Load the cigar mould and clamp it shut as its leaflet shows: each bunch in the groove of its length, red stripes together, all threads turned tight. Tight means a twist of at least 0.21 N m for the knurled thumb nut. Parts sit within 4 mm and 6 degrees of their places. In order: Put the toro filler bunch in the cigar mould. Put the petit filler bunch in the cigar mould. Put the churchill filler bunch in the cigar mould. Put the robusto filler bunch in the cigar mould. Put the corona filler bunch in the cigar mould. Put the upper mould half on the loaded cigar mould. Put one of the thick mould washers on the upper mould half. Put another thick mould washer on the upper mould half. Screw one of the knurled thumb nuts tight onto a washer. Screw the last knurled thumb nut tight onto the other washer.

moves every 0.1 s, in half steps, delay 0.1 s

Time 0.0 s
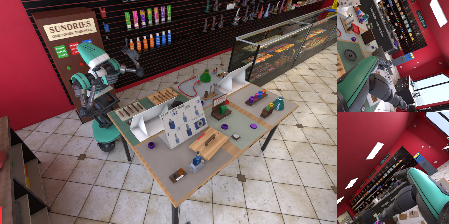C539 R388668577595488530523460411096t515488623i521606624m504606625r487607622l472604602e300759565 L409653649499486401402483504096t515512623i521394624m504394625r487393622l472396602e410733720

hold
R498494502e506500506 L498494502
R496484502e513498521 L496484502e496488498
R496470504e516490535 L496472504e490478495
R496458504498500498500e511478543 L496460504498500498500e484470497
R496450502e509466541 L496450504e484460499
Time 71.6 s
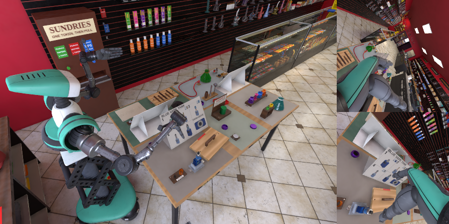C539 R517682432530595507469503595096t515488623i524604625m506607626r490540566l479539560e452675368 L409605545594486470467483407096t515512623i521394624m504394625r487393622l472396602e342691551

B498435500
B498435500
B498435499
B499435500
B499436500
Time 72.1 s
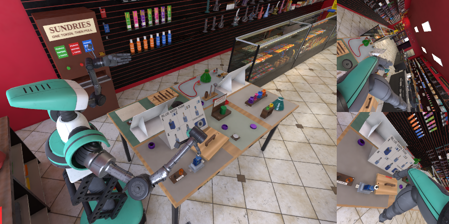C539 R537682405530595507469503595096t515488623i524604625m506607626r490540566l479539560e472675341 L429605518594486469467483407096t515512623i521394624m504394625r487393622l472396602e362691524

B499437500
B498438499
B498439500
B498440500
B499441500
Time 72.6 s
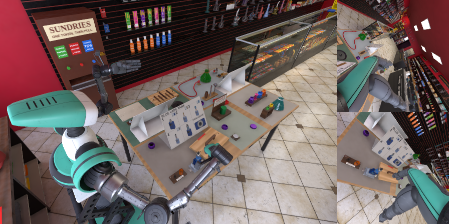C539 R556682379530595507469503595096t515488623i524604625m506607626r490540566l479539560e492675315 L449605492594486469467483407096t515512623i521394624m504394625r487393622l472396602e381691498

B499442500
B499444500
B499446500
B499448499
B499450500
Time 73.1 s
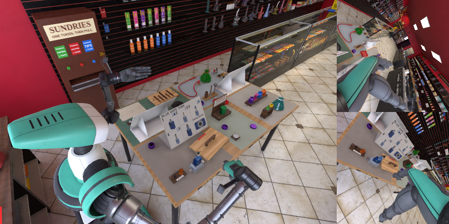C539 R574682356530595507469503595096t515488623i524604625m506607626r490540566l479539560e510675292 L467605469594486469467483407096t515512623i521394624m504394625r487393622l472396602e399691475

B499452500
B499454500
B499457499
B499459500
B499462500
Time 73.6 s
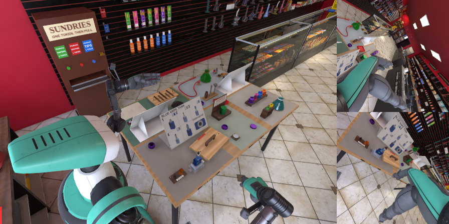C539 R589682336530595507469503595096t515488623i524604625m506607626r490540566l479539560e524675272 L482605449594486469467483407096t515512623i521394624m504394625r487393622l472396602e414691456

B499464500
B499467500
B499470500
B499473500
B500476500
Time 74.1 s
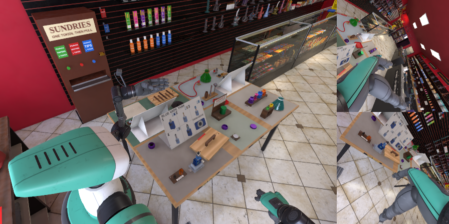C539 R599682322530595507469503595096t515488623i524604625m506607626r490540566l479539560e535675258 L492605435594486469467483407096t515512623i521394624m504394625r487393622l472396602e424691441

B500479500
B500482499
B499485500
B500488500
B500492500
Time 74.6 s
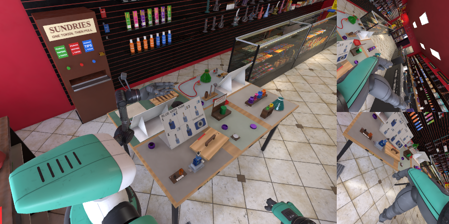C539 R606682314530595507469503595096t515488623i524604625m506607626r490540566l479539560e541675250 L499605427594486469467483407096t515512623i521394624m504394625r487393622l472396602e431691433

B500495500
hold
B500497504
B501493510
B501488518
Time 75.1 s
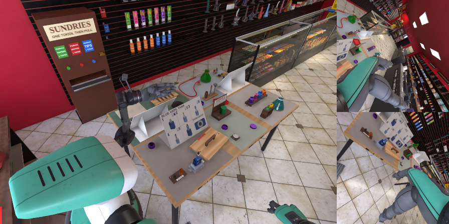C539 R607682312530595507469503595096t515488623i524604625m506607626r490540566l479539560e543675248 L500605425594486470467483407096t515512623i521394624m504394625r487393622l472396602e432691431

B502484524
B503480532
B504475539
B505471546
B506467551
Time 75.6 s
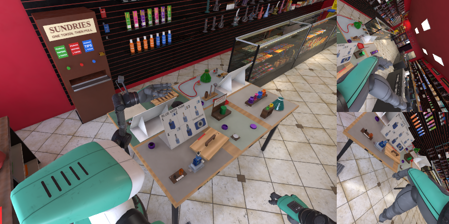C539 R614682322530595510460503592096t515488623i524604625m506607626r490540566l479539560e556675252 L496605424597486479476483404096t515512623i521394624m504394625r487393622l472396602e428691423

B506464557
B507460563
B508456568
B509453573
B509451577
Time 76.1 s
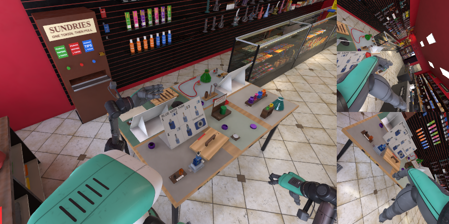C539 R625682346527595516442503581096t515488623i524604625m506607626r490540566l479539560e583675265 L488605421599486499497483402096t515512623i521394624m504394625r487393622l472396602e422691407

B510449581
B510447583
B511445586
B511444588
B511443589
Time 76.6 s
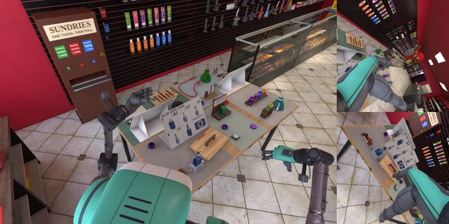C539 R631682381521595523421503561096t515488623i524604625m506607626r490540566l479539560e614675292 L479605415595486527525483405096t515512623i521394624m504394625r487393622l472396602e420691382

B511443590
B512443590
B512443590
B511444588
B511445587
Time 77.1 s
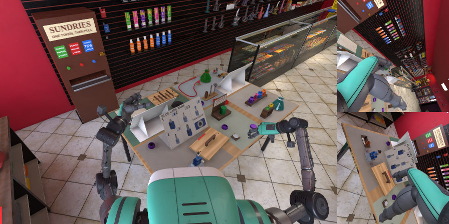C539 R627682421513595528406503533096t515488623i524604625m506607626r490540566l479539560e638675331 L472605405582486556554483417096t515512623i521394624m504394625r487393622l472396602e426691355

B511447584
B510448581
B509450578
B509453574
B508456570
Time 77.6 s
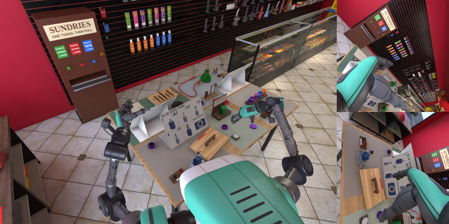C539 R611682455504595531400503504096t515488623i524604625m506607626r490540566l479539560e649675373 L468605394562486578576483437096t515512623i521394624m504394625r487393622l472396602e439691333

B507459564
B506462559
B506466553
B505470548
B504474541
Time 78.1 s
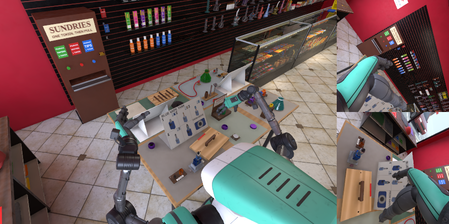C539 R593682477497595531402503482096t515488623i524604625m506607626r490540566l479539560e648675405 L467605386543486589588483455096t515512623i521394624m504394625r487393622l472396602e452691319

B503478534
B502482527
B502487520
B501492512
hold
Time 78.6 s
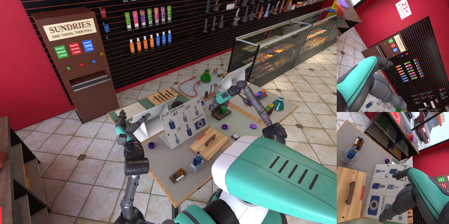C539 R582682487494595530404503471096t515488623i524604625m506607626r490540566l479539560e645675421 L468605381532486594592483466096t515512623i521394624m504394625r487393622l472396602e460691314

hold
hold
hold
hold
hold
